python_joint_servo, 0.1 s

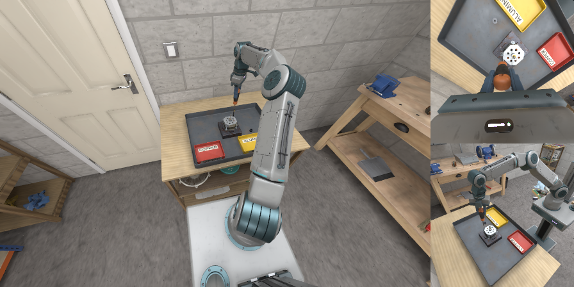R joints 32 51 41 59 -30 80 -48, 689 -142 270, 0 1 -100, -78 63 1, 31. Torso joints 553. Base. Camera -3 135 757, 60 -13 -79, -21 -98 0
arm.servo_j([0.552, 0.887, 0.716, 1.022, -0.530, 1.403, -0.838])
arm.gripper.move(0.031)
torso.move(0.553)
base.move(0.000, 0.000, 0.000)

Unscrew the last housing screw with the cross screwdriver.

arm.servo_j([0.504, 0.857, 0.601, 1.024, -0.438, 1.385, -0.356])
arm.gripper.move(0.000)
